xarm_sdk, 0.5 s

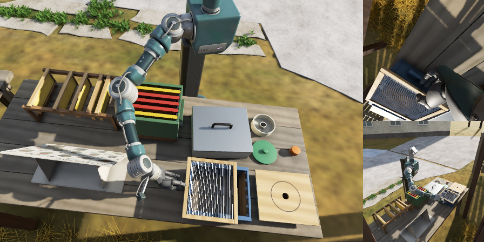R 654 -245 109, 31 92 -25, -9 -23 -97, 26, tips 15 26 124, 21 67 125, 4 67 125, -12 68 122, -28 70 109. Base. Camera 861 -340 1052, -47 15 -87, 22 97 5
arm.set_servo_cartesian([653.6, -244.8, 109.2, -104.5, 0.5, -18.7])
arm.set_gripper_position(230)
arm.move_thumb(15.1, 26.4, 124.0)
arm.move_index(21.0, 67.4, 125.2)
arm.move_middle(4.0, 67.5, 125.3)
arm.move_ring(-12.1, 67.8, 121.9)
arm.move_little(-27.9, 70.4, 109.3)
base.move(0.0, 0.0, 0.0)

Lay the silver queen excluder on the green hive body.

arm.set_servo_cartesian([660.9, -224.3, 109.2, -104.3, 0.4, -18.8])
arm.set_gripper_position(234)
arm.move_thumb(15.1, 25.7, 124.0)
arm.move_index(20.7, 67.8, 125.4)
arm.move_middle(4.0, 67.4, 125.4)
arm.move_little(-27.8, 70.3, 109.3)
base.move(-0.2, -0.1, 0.0)
